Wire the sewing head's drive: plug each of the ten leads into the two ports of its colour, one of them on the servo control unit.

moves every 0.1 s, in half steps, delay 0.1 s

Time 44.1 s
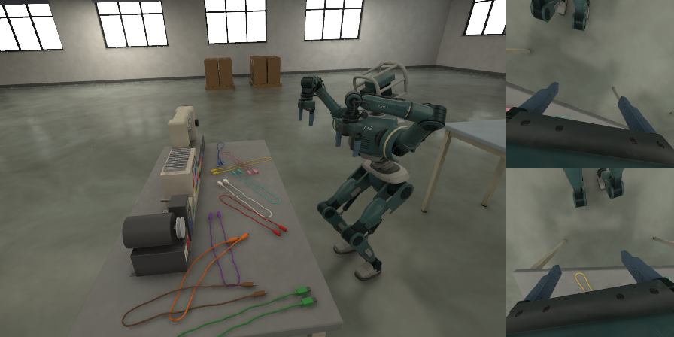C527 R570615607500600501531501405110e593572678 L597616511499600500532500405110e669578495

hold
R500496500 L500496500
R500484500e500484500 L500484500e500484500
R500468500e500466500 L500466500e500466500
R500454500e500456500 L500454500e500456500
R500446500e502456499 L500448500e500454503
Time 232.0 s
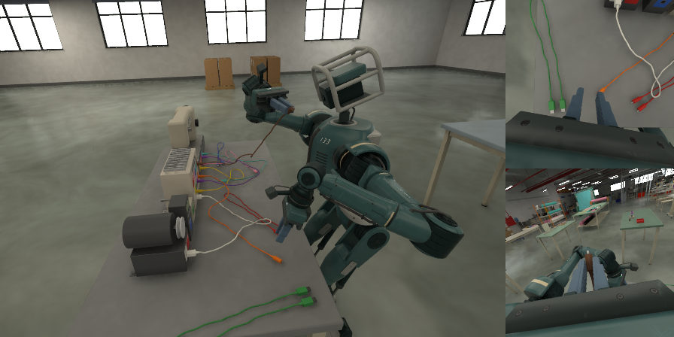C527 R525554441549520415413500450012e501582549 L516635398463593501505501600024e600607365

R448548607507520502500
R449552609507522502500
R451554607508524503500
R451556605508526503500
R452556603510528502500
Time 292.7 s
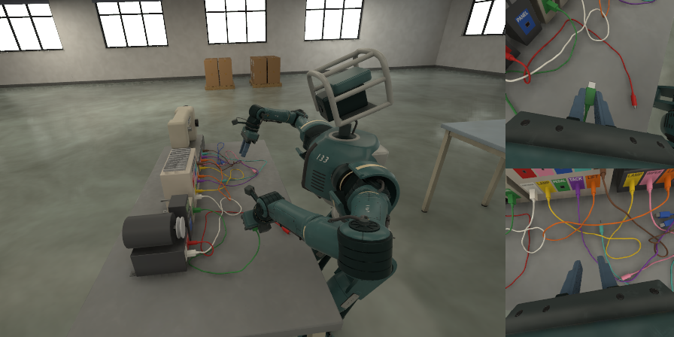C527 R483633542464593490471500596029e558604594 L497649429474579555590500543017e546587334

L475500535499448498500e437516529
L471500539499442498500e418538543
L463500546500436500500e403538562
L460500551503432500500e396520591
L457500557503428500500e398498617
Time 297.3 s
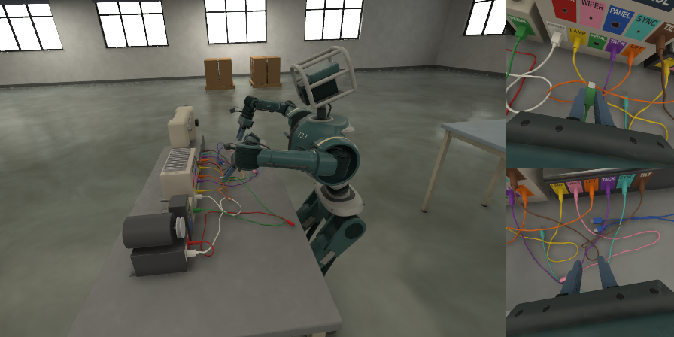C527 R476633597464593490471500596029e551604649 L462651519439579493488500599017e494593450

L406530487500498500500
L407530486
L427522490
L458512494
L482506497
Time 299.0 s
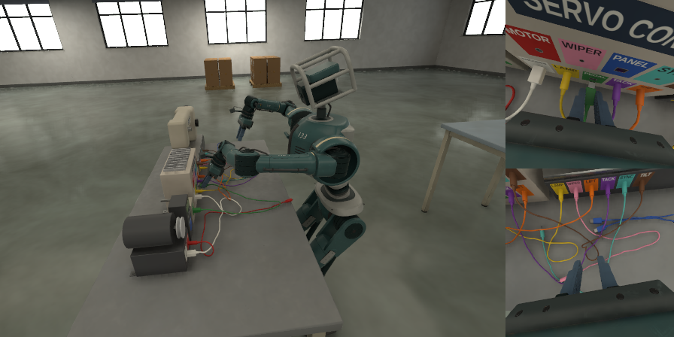C527 R475633597464593490471500596029e551604649 L436658515443582492487500599017e493600451

L489500499
L487500498
L483502496
L480502496
L478502496
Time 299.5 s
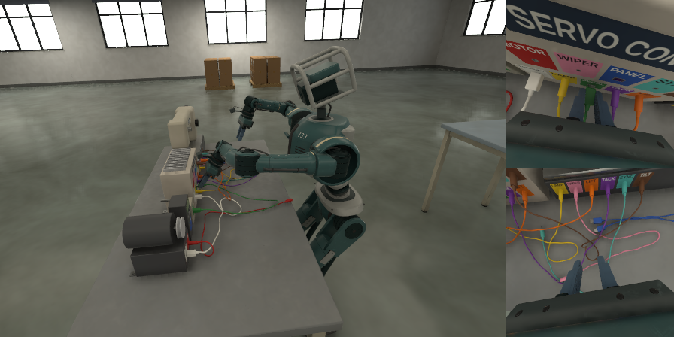C527 R476633597464593490471500596029e551604649 L433658515443582493487500599017e493601451

L472502495
L468502494
hold
L471502494
L482502495
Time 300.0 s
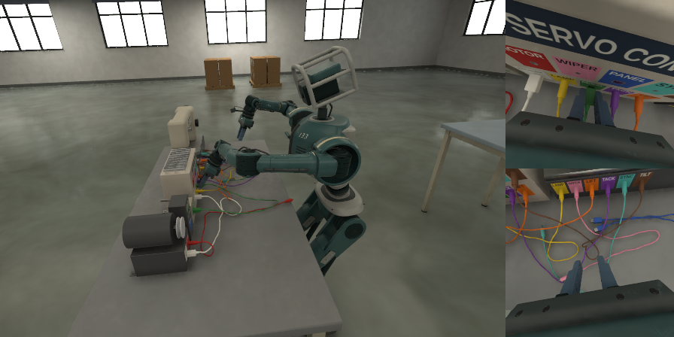C527 R476632597464593490471500596029e551604649 L433658515444582493487500599017e493601452

L495502497
L496502498
L496502498
hold
hold
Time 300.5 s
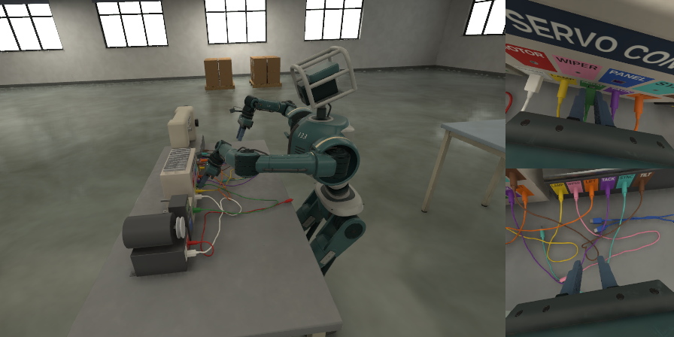C527 R476633597464593490471500596029e550604649 L433658515443582492487500599017e492601451

L490502498
L483502496
L478502496
L471502494
L465502494
L461502492
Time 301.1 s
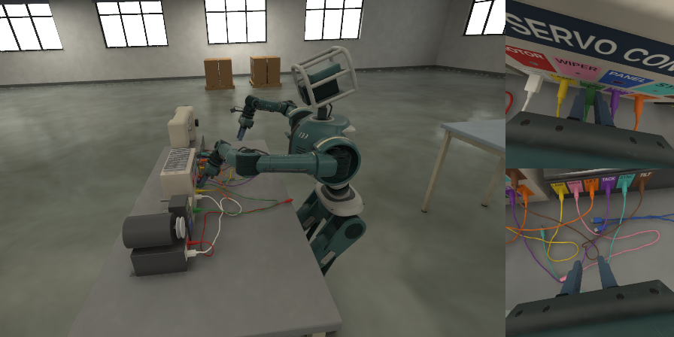C527 R476632597464593490471500596029e551604649 L433658515444583492487500599017e493601452

hold
L464502492
L479502494e500496497
L493502495e500494494
L496502498e502494493
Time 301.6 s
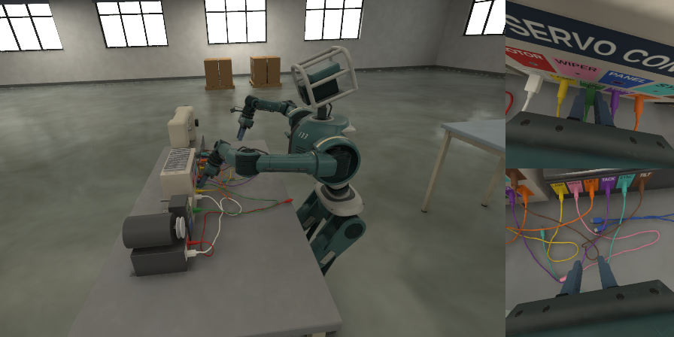C527 R476633597464593490471500596029e551604649 L433658515443582492487501599017e492600452

L496502498
hold
hold
L490502498
L486502496
L480502496
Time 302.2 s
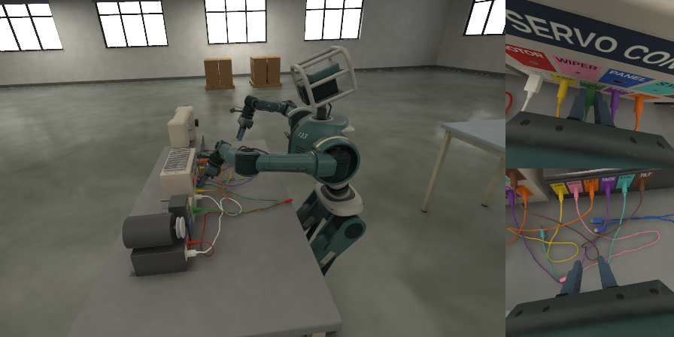C527 R476633597464593490471500596029e551604649 L433658515443582492487500599017e493600452

L473502494
L471502494
L468502494
L464502492
L458502492
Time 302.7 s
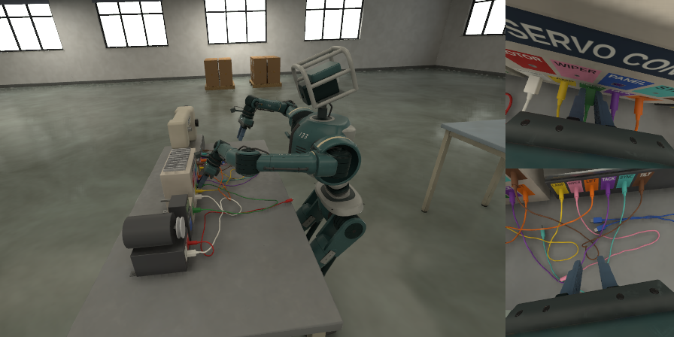C527 R476632597464593490471500596029e551604649 L432658515444583492487501599017e493600453

hold
L461502492
L482502495
L500502497
L504500499
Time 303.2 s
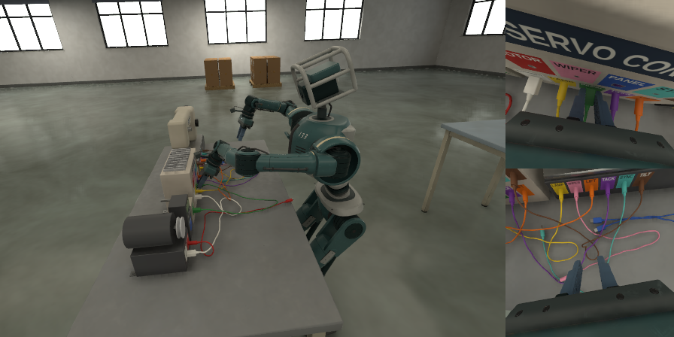C527 R475633597464593490471500596029e551604649 L432658515443582492487500599017e492600452

hold
hold
hold
L504500499500500500516
hold
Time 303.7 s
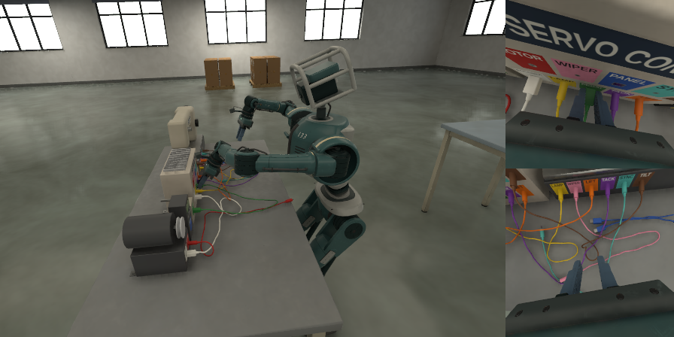C527 R475633597464593490471500596029e551604649 L432658515442581493487500599017e492600451

L502500499
hold
L500500500
L506492500
L513480502
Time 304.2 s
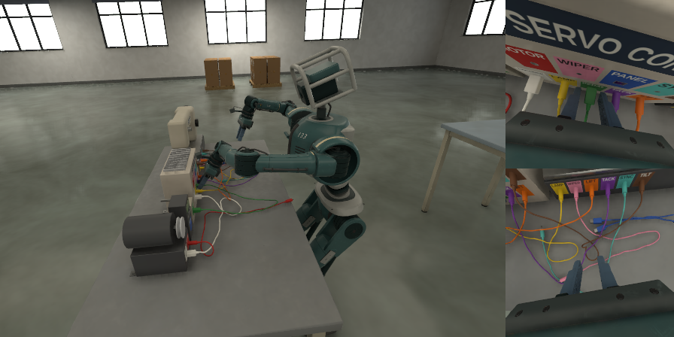C527 R475633597464593490471500596029e551604649 L432658515442581493487500599033e493600451

L527456503500506500500
L541432501500516500496
L551416498500528500500
L557408498500538500500
L560408498500546500500
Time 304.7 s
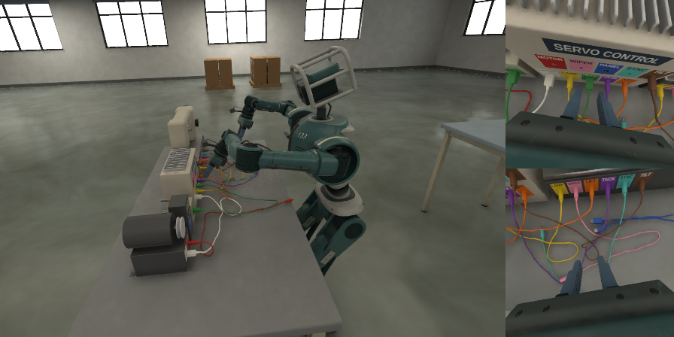C527 R475633597464593489471500596029e551604649 L444639515442581504507500600029e496590441

L558412497500552500500
L560418495503554500500e533468434
L560424495503556500500
L560426492500558500500
L563430490500560500500
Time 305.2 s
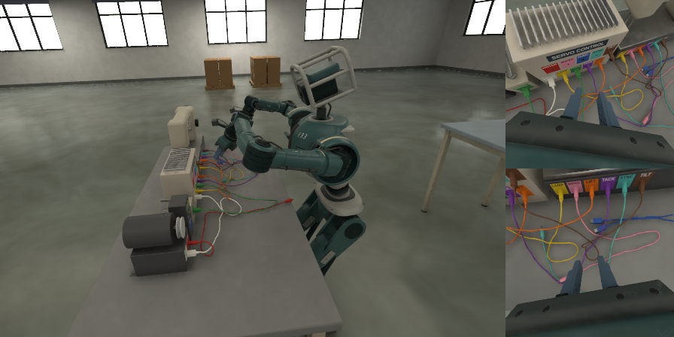C527 R476633597464593489471500596029e551604649 L459619514449581530551500586029e503583426

L567436489501562502500
L572444488503562500500
L576456484502562499500
L581468480502564499500
L584486477503564500500
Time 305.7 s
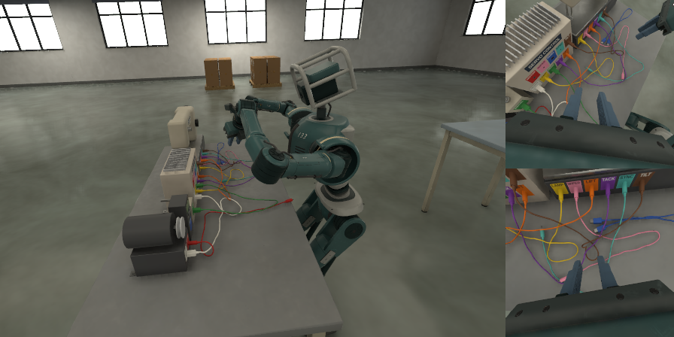C527 R476633597464593489471500596029e551604649 L479604510474580554590500544029e510584413

L588504476503564500500
L585524476502564499500
L578542477502562499500
L569558479502562499500
L564570481500562500500
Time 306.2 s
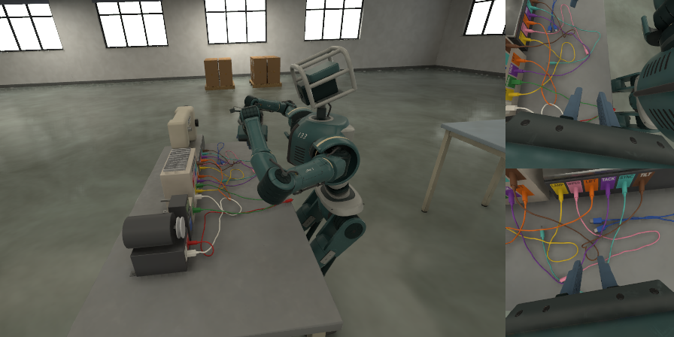C527 R476633597464593489471500596029e551604649 L502609503509579560599500486029e514596405

L558576484500560500500e500552497
L552582483502558499500
L548588485502556499500
L546592486500554500500
L546596489500552500500
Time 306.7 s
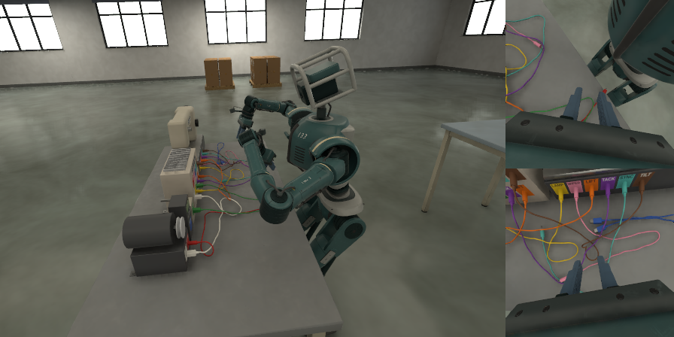C527 R475633597464593490471500596029e551604649 L517631499540579547576500435029e514612404

L542598490500546500500
L534592494500536500500
L529584496500528500500e502538511
L521566497500518500500
L513546499
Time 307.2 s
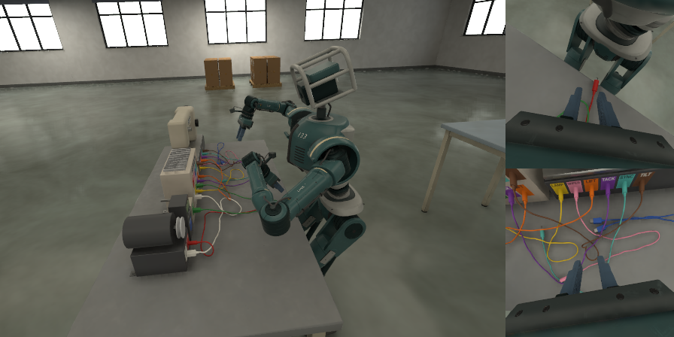C527 R476633597464593490471500596029e551604649 L527657497555578530548500412029e514628409

L508526501500502503500
L503512500
hold
hold
hold
L508504501
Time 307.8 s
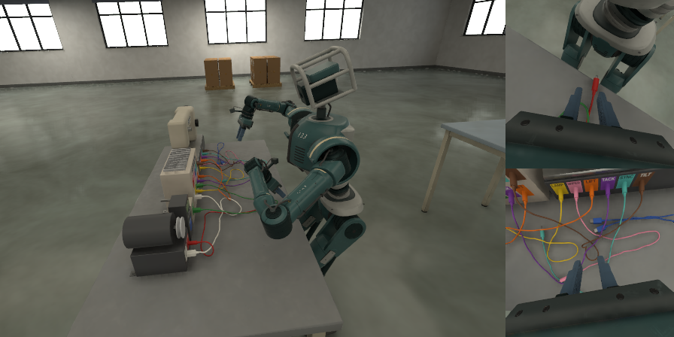C527 R475633597464593490471500596029e551604649 L528661497554579529547500412029e515630409

L521508503
L532516503499502498500
L538526504
L530534503
L518534503
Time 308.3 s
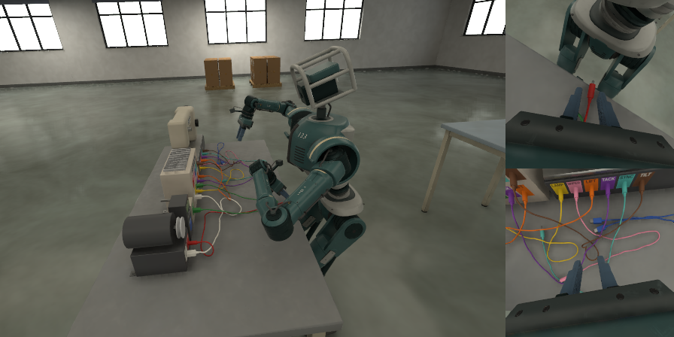C527 R475633597464593490471500596029e551604649 L534665497555579528546499411029e516632409

L507524502
L502514499500500500471
hold
hold
hold
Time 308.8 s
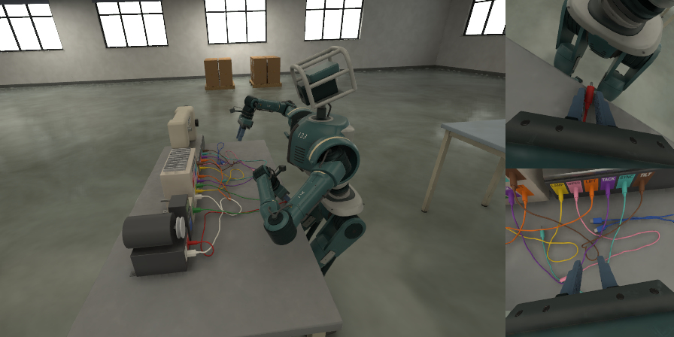C527 R475633597464593490471500596029e551604649 L536670497555578528546500411016e518635408

hold
hold
hold
L498490501
L496478501
L480456502500488500500
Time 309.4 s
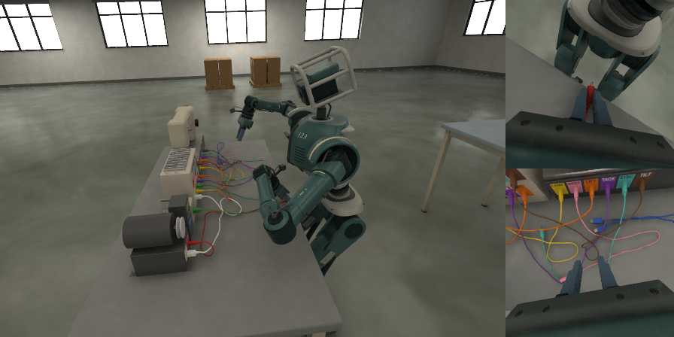C527 R476633597464593490471500596029e551604649 L536669498555578528546499411013e518635408

L460438503500474500500
L439436503500456500500
L425446505500442500500
L419460505500434500500e522466467
L422470505500430500500
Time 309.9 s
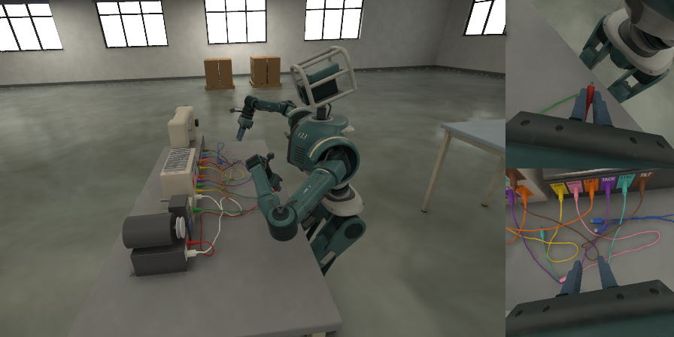C527 R476633597464593490471500596029e551604649 L519653499537579549580499440013e520625402

L423476504500426500500
L423480504500426500500
L425484502500424500500
L425488502499424498500
L426490501499424498500
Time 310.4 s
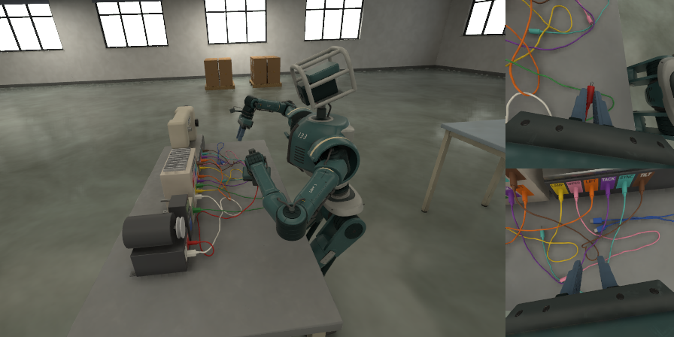C527 R475633597464593490471500596029e551604649 L500648500501579561600499500013e524621397

L428490500498424501500
L429490501498422501500
L428492500499422498500
L426492498500424500500
L426492498500424500500e447492552
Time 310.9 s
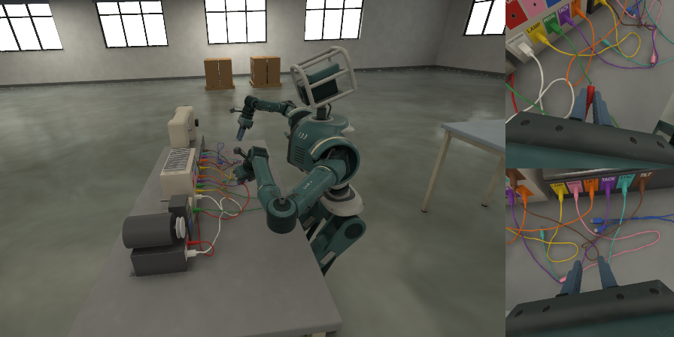C527 R475633597464593490471500596029e551604649 L478645500457579543570500571013e515618404

L424490498500424500500e442486564
L422490496499426498500e443486571
L419490496499430498500e448486575
L418490498498436501500
L419494496498446501500
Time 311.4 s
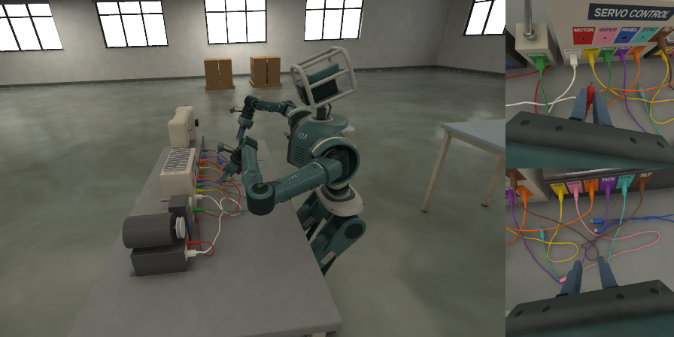C527 R475633597464593490471500596029e550604649 L458642499440579510516500599013e503615419

L427500495500456500500
L439504495500472500500
L455508494500488500500
L472506495
L487504498500500500500
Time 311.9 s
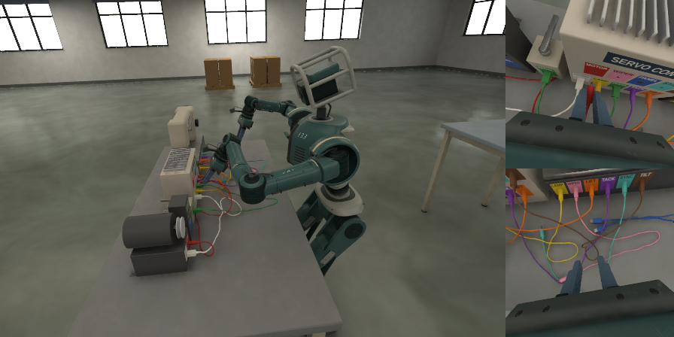C527 R475633597464593490471500596029e551604649 L442643498440579492487500599013e497614432

hold
hold
hold
L490500501498500504500
L479500500499498508500
L479498500
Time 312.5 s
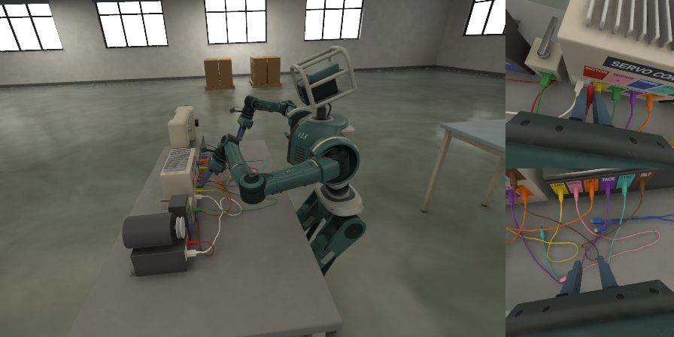C527 R476633597464593490471500596029e551604649 L439643498438578491487501599013e497614433

L486500499
L489500499
L489500499
L483500496
L478500496
